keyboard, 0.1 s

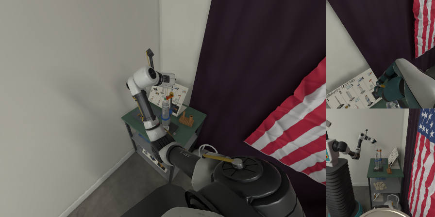R 16 300 583, -10 57 82, 99 3 10, 0, tips 15 36 124, 17 52 126, 7 44 65, -10 42 57, -21 41 52. Base. Head -33 42. Camera 799, 0 67 74, 100 0 0

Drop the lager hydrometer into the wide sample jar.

> f15 w1
